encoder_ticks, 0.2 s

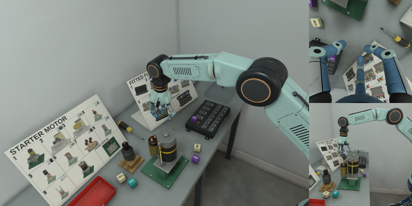R joints 6 36 58 -1 72 3, 618 -71 192, 7 -4 -100, 99 -15 8, 36, tips 0 -43 147, 15 9 147, -16 9 147. Torso joints 207. Base. Camera 224 477 774, 49 -63 -60, -83 -55 -10
2115,2453,2704,2038,2870,2085,36,0,-43,147,15,9,147,-16,9,147,207,0,0,2048

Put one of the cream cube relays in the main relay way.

2050,2482,2621,2018,2903,2180,36,0,-43,146,15,9,147,-15,8,146,207,0,0,2048
